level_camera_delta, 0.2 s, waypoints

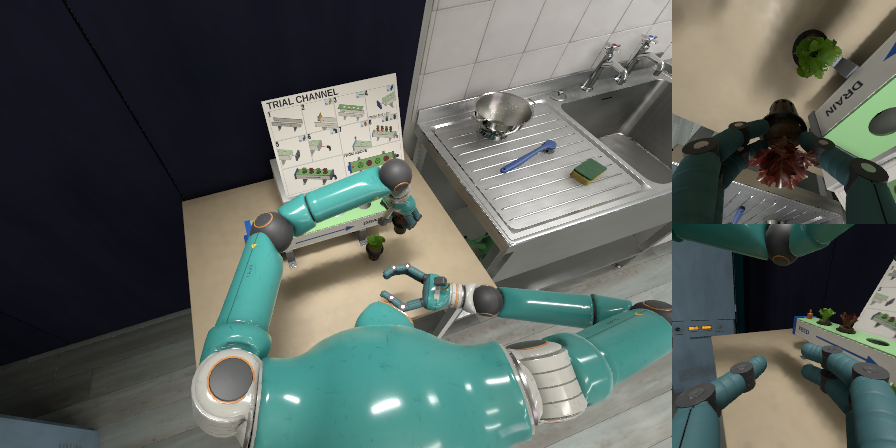R 113 777 371, -97 6 22, 21 -14 97, 34, tips 0 -26 145, 12 25 146, -12 25 147. L 164 761 570, 20 95 22, -76 1 65, 29, tips 0 23 146, 12 -23 146, -12 -23 147. Base. Camera 933, -2 81 59, 100 2 0

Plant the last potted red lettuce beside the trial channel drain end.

R500500500500500500499t500500499i500499500m500500500 L471469528498490501485t500497500i500502499m500504500 B500500500
